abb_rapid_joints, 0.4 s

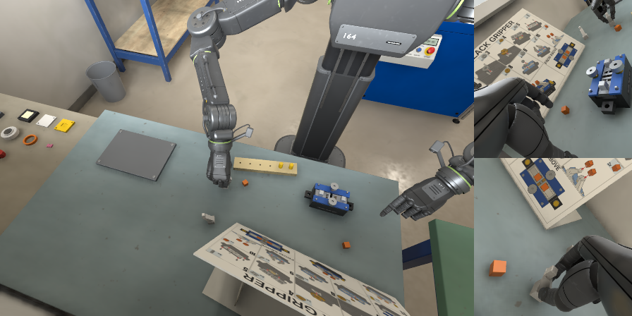R joints 47 61 -65 95 53 -44 26, 551 -303 32, 0 -1 -100, 97 25 -1, 2, tips 13 28 104, 13 47 106, 6 37 54, -8 34 49, -17 33 44. L joints 110 42 -145 108 -16 -8 118, 526 133 103, 13 -18 -97, -68 69 -22, 46, tips 12 1 104, 13 -79 106, 5 -37 62, -8 -34 55, -18 -33 50. Torso joints 781. Base. Camera 855 -162 677, -52 -17 -84, -30 95 -1
T_ROB_R: MoveAbsJ [46.7,60.8,-65.1,95.2,53.2,-43.8,25.6], vmax, fine, tool0;
T_ROB_R: g_MoveTo 1.7;
T_ROB_R: Set_thumb [12.6,27.9,104.4];
T_ROB_R: Set_index [13.4,47.5,105.7];
T_ROB_R: Set_middle [5.7,37.1,54.3];
T_ROB_R: Set_ring [-7.9,33.6,49.4];
T_ROB_R: Set_little [-17.4,32.6,44.4];
T_ROB_L: MoveAbsJ [110.4,42.5,-145.1,108.2,-15.9,-7.6,118.2], vmax, fine, tool0;
T_ROB_L: g_MoveTo 46.1;
T_ROB_L: Set_thumb [12.5,0.8,104.4];
T_ROB_L: Set_index [12.7,-79.3,105.5];
T_ROB_L: Set_middle [5.3,-36.5,62.2];
T_ROB_L: Set_ring [-8.1,-34.1,55.5];
T_ROB_L: Set_little [-18.3,-33.1,49.8];
Set_torso [780.5];
Set_base [0.0,0.0,0.0];

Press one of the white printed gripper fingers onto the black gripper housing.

T_ROB_R: MoveAbsJ [47.4,60.1,-63.3,102.2,46.5,-51.1,36.3], vmax, fine, tool0;
T_ROB_R: g_MoveTo 0.2;
T_ROB_R: Set_thumb [13.5,40.5,100.4];
T_ROB_R: Set_index [15.4,35.3,101.2];
T_ROB_R: Set_middle [5.7,37.0,53.5];
T_ROB_R: Set_ring [-7.9,34.6,47.9];
T_ROB_R: Set_little [-17.4,33.6,43.8];
T_ROB_L: g_MoveTo 46.2;
T_ROB_L: Set_thumb [12.4,0.8,104.3];
T_ROB_L: Set_index [12.7,-79.2,105.5];
T_ROB_L: Set_middle [5.3,-36.4,62.1];
T_ROB_L: Set_ring [-8.1,-34.1,55.0];
T_ROB_L: Set_little [-18.2,-33.1,49.8];
Set_base [0.1,0.0,0.0];
